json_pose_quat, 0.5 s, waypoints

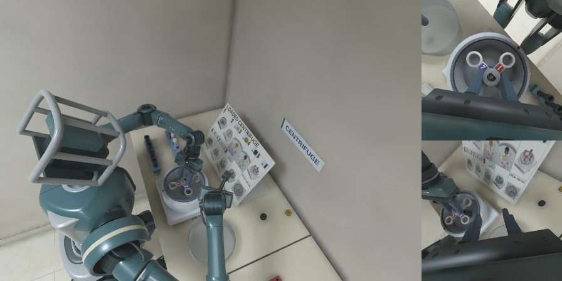R 420 -175 246, 42 49 -76, 70 -71 -7, 46. L 364 -11 154, -36 -16 -92, -41 91 0, 35. Base. Camera 130 -538 1050, 38 55 -75, 84 -53 3
{"right": {"position": [0.420, -0.175, 0.246], "rotation": [0.160, -0.872, -0.348, -0.306], "gripper": 0.046}, "left": {"position": [0.364, -0.011, 0.154], "rotation": [0.197, 0.204, -0.958, 0.040], "gripper": 0.035}, "base": [0.000, 0.000, 0.000]}

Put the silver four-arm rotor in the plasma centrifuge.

{"right": {"position": [0.420, -0.174, 0.246], "rotation": [0.160, -0.871, -0.350, -0.306]}, "left": {"position": [0.364, -0.011, 0.142], "gripper": 0.000}}
